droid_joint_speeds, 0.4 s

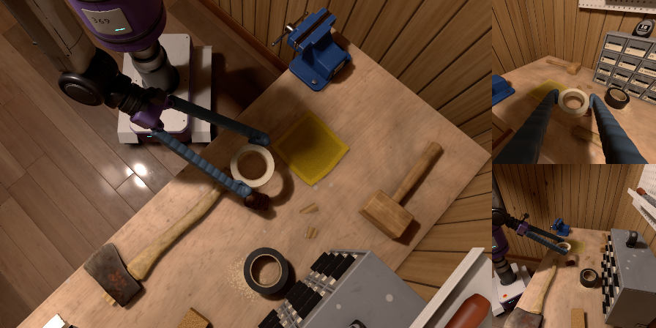R joints -16 38 129 118 47 14, 650 457 125, 28 75 -59, 94 -35 0, 110. Torso joints 218. Camera 849 446 942, -24 0 -97, 1 100 -1

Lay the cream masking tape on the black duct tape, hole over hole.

[0.01, 0.07, -0.40, -0.10, -0.18, 0.39, 0.47, 0.000]
